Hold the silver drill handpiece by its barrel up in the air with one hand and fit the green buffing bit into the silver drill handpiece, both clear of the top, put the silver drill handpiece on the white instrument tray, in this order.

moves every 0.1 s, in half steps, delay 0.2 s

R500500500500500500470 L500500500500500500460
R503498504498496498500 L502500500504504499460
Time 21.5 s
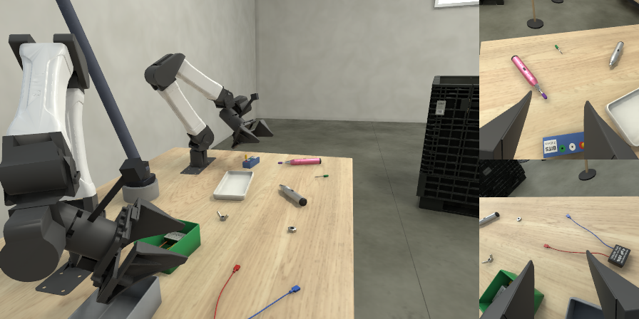C518 R478567360581553525522512403075 L520569528566555449432513427075

R505496507493490497500 L504498497510508498462
R512490512488480492500 L507496495517516495500
R518484519484470489500 L510496490525524493500
R523480526481464485500 L514496487531530492500
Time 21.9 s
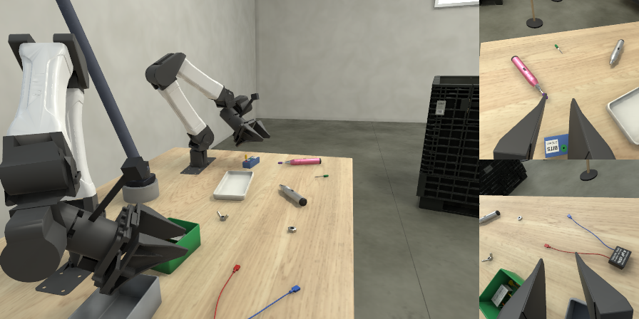C518 R478567361580553526525509404045 L520568527565556449431516430035

R524478530479462483500 L514498487533532492500
R524480532478462482500 L514498487533534492500
R524480532478462482500 L514500487533534492500
R524484532478462482500 L516500487533536490500
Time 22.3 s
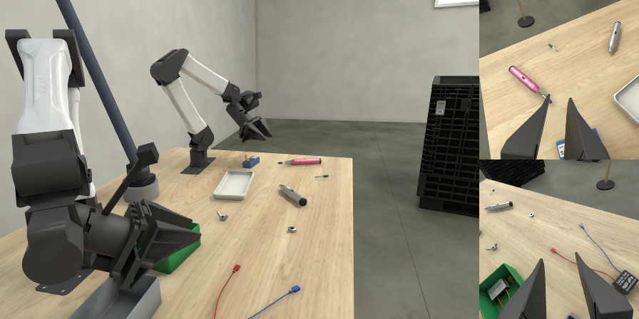C518 R482564365578550537545496411045 L523568525559562449421531446026

R524484532478462482500 L516502487533536490500
R522486533478464480500 L516502487531536492500
R522486533476464480500 L516502487531536492500
R522488531476464478500 L518502487533536492500
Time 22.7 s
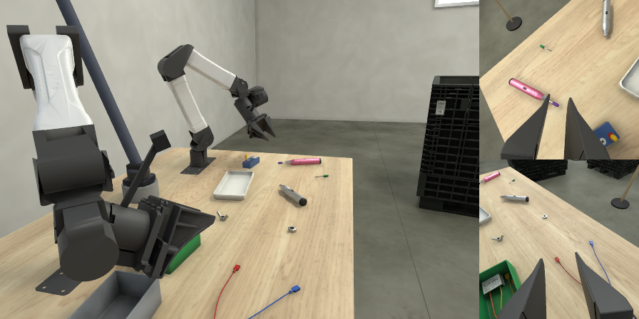C518 R486561371574547548562479425045 L526568523552569450415543470026

R521490529476464478500 L520502486533536490500
R521492529478464478500 L522502486533536490500
R519492529478464478500 L523504484531534490500
R519492529478464478500 L525504483531534490500
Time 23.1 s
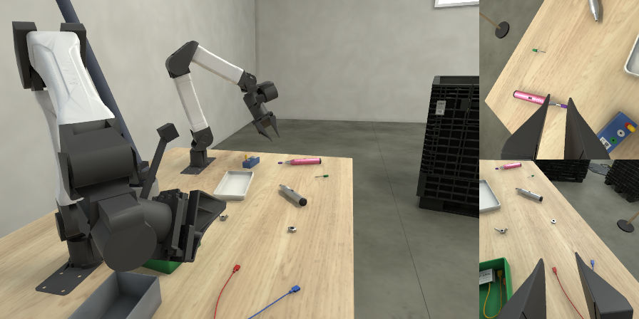C518 R489560376569546556573461444045 L529568521546576454414551497026

R521494529477466476500 L527504481531536492500
R521496529477466476500 L527504481531536492500
R519498527477466476500 L529506479531536490500
R517498525477466476500 L529508479531536490500
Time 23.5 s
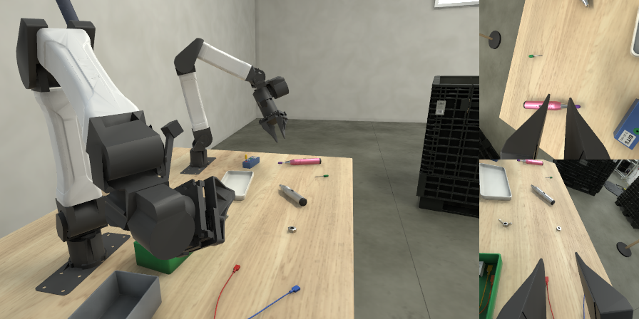C518 R492559381562546564576444466045 L534569518541581459419553524026

R517498525477466476500 L533510478531536490500
R517500527479466475500 L534510476531536490500
R517504529479466475500 L535510471533536490500
R517506529477466476500 L537510471533536490500
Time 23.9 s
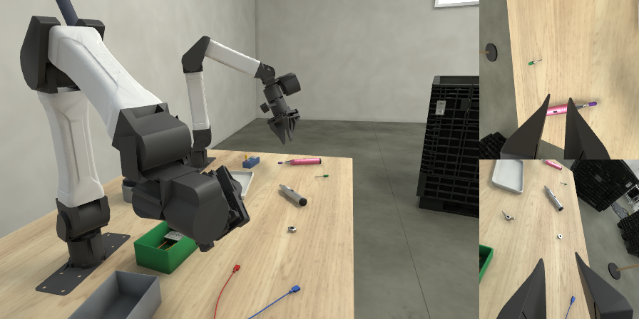C518 R495559386555546570571431489045 L539570514539586466430552550026

R517508529477466476500 L537510471531534490500
R517506527477466474500 L537512471531534492500
R517506525479468473500 L537514469531534492500
R519506525479468473500 L537516467531536492500
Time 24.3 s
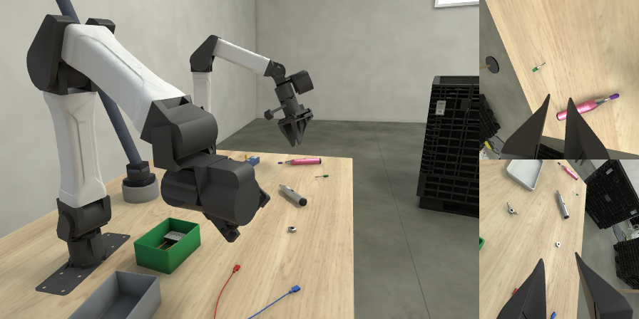C518 R498559391547547574559421513045 L546572510538589475446544572026

R519506525479468473500 L535520467531536492500
R521506527479466473500 L535522467531536492500
R521506529479466473500 L535524467531536492500
R521506529481466473500 L533526468531536492500
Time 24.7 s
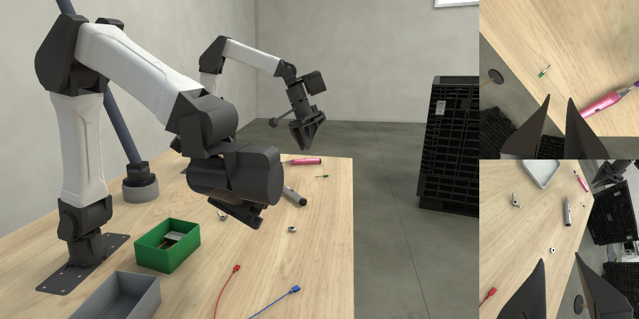C518 R501560395541549577541415533045 L553575504539591483465531588026

R521508529481466473500 L532528466531538494500
R523510526481466473500 L533528468531536494500
R523512526481466473500 L531530470530534495500
R521514527481466471500 L524526475526528495500
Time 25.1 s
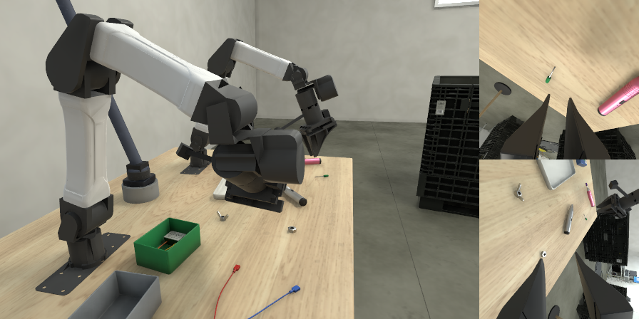C518 R504561400533552579519415548045 L559579499540591492486515598026

R521514529481466471500 L517520481518522497500
R523514528481466473500 L512512488512514498500
R525514526481466473500
R525514526483466471500
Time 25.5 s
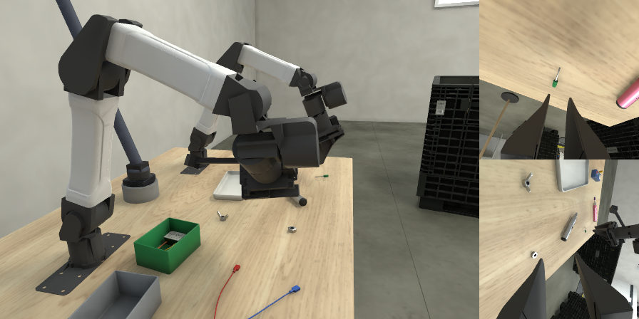C518 R508563405526556579494419559045 L562583495541591498501502600026

R523516526483466471500
R523516528483466471500
R523514526483466473500
R525512526483466473500
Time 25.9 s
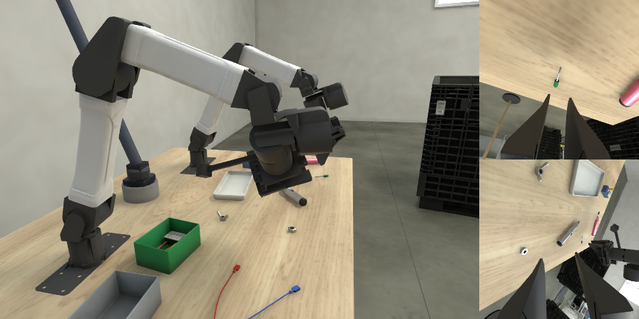C518 R511565410520560578468429563045 L563583495542591498503501600026

R525512526483466471500
R525514528483466471500
R525514528483466473500
R528512530483464473500
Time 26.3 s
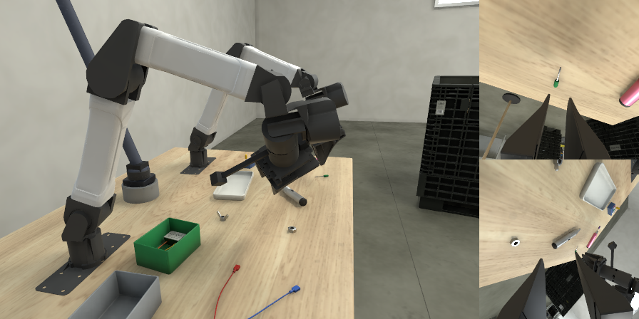C518 R515567414515564575444443560045 L563583494542591498503501600026

R528512532483464473500
R526512532483464473500
R526512532483464473500
R526514532481464475500
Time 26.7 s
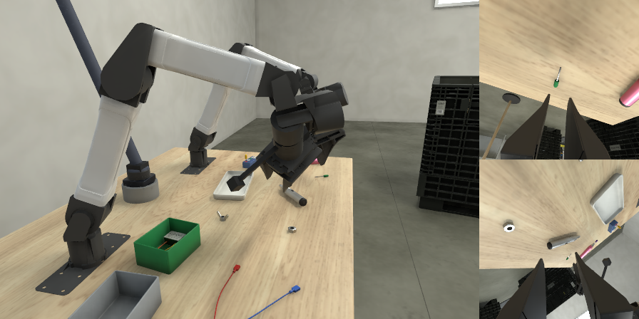C518 R520569419511569572424459551045 L563583494542591498503501600026

R526516532481464475500
R526516532481464475500
R524516530483464475500
R524518530483464475500
